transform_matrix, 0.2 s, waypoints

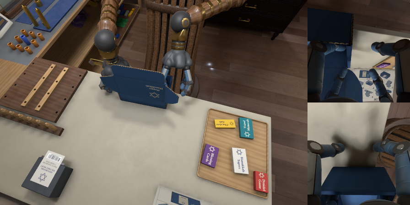R 454 -144 821, 2 2 -100, -76 65 0, 98, tips 0 -59 179, 60 0 179, 1 59 178, -59 0 179. L 432 131 878, 57 13 -81, -71 57 -41, 87, tips 0 55 179, 55 0 179, 6 -52 181, -55 0 179. Base. Camera 879 185 1555, -45 -16 -88, -31 95 -2
right matrix: -0.650 -0.759 0.016 0.454 -0.759 0.651 0.020 -0.144 -0.026 0.001 -1.000 0.821; gripper: 0.098; thumb: 0.000 -0.059 0.179; index: 0.060 0.000 0.179; middle: 0.001 0.059 0.178; ring: -0.059 0.000 0.179
left matrix: -0.404 -0.714 0.572 0.432 -0.813 0.567 0.132 0.131 -0.418 -0.412 -0.810 0.878; gripper: 0.087; thumb: 0.000 0.055 0.179; index: 0.055 0.000 0.179; middle: 0.006 -0.052 0.181; ring: -0.055 0.000 0.179
base: 0.000 0.000 0.000

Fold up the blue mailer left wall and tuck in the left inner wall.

right matrix: -0.629 -0.775 0.064 0.457 -0.776 0.630 0.010 -0.136 -0.048 -0.043 -0.998 0.827; thumb: 0.000 -0.058 0.179; index: 0.059 0.000 0.179; middle: -0.001 0.059 0.179; ring: -0.058 0.000 0.179
left matrix: -0.467 -0.668 0.579 0.434 -0.779 0.621 0.087 0.123 -0.418 -0.411 -0.810 0.876; gripper: 0.090; middle: 0.000 -0.054 0.179; ring: -0.054 0.000 0.179
